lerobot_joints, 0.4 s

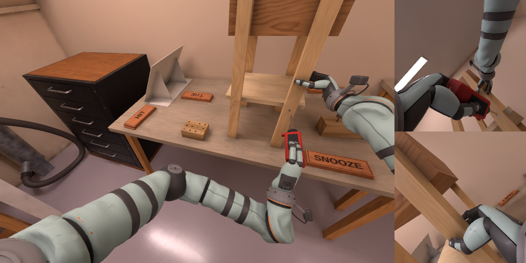R joints 68 38 -31 73 63 -19 94, 756 -91 1045, 34 94 0, 94 -34 0, 27, tips 11 20 104, 19 59 105, 2 60 106. L joints 72 10 -87 83 -25 -123 143, 544 -90 930, 100 -2 0, 0 0 -100, 33, tips 29 -15 104, 15 -63 105, 3 -58 104. Torso joints 169. Base. Head 21 31. Camera 196 32 1288, 66 31 -68, 35 -93 -8
{"right_j1.pos": 68.0, "right_j2.pos": 38.3, "right_j3.pos": -31.4, "right_j4.pos": 73.1, "right_j5.pos": 62.6, "right_j6.pos": -19.0, "right_j7.pos": 94.2, "right_grip.pos": 33, "right_thumb_x.pos": 11.0, "right_thumb_y.pos": 20.2, "right_thumb_z.pos": 103.7, "right_index_x.pos": 19.1, "right_index_y.pos": 59.3, "right_index_z.pos": 105.5, "right_middle_x.pos": 1.6, "right_middle_y.pos": 59.9, "right_middle_z.pos": 105.7, "left_j1.pos": 72.2, "left_j2.pos": 10.3, "left_j3.pos": -86.7, "left_j4.pos": 82.8, "left_j5.pos": -24.8, "left_j6.pos": -123.1, "left_j7.pos": 143.2, "left_grip.pos": 40, "left_thumb_x.pos": 29.0, "left_thumb_y.pos": -15.4, "left_thumb_z.pos": 103.7, "left_index_x.pos": 15.5, "left_index_y.pos": -62.7, "left_index_z.pos": 105.2, "left_middle_x.pos": 3.0, "left_middle_y.pos": -58.4, "left_middle_z.pos": 104.2, "t1.pos": 168.7, "forward.pos": 0.0, "left.pos": 0.0, "turn_left.pos": 0.0, "pan.pos": 21.2, "tilt.pos": 31.0}

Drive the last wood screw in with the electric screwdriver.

{"right_j1.pos": 67.8, "right_j2.pos": 38.4, "right_j3.pos": -31.1, "right_j4.pos": 73.5, "right_j5.pos": 62.3, "right_j6.pos": -19.2, "right_j7.pos": 94.5, "right_grip.pos": 16, "right_thumb_x.pos": 11.7, "right_thumb_y.pos": 30.3, "right_thumb_z.pos": 101.6, "right_index_x.pos": 19.0, "right_index_y.pos": 52.3, "right_index_z.pos": 104.5, "right_middle_x.pos": 1.5, "right_middle_y.pos": 57.0, "right_middle_z.pos": 104.7, "left_j1.pos": 72.3, "left_j2.pos": 10.3, "left_j3.pos": -86.7, "left_j4.pos": 82.9, "left_j5.pos": -24.9, "left_j6.pos": -123.2, "left_j7.pos": 143.1, "left_grip.pos": 22, "left_thumb_x.pos": 25.1, "left_thumb_y.pos": -38.1, "left_thumb_z.pos": 98.5, "left_index_x.pos": 16.5, "left_index_y.pos": -48.7, "left_index_z.pos": 102.2, "left_middle_x.pos": 3.4, "left_middle_y.pos": -54.6, "left_middle_z.pos": 103.0, "t1.pos": 168.7, "forward.pos": 0.1, "left.pos": 0.0, "turn_left.pos": 0.0, "pan.pos": 21.2, "tilt.pos": 31.0}
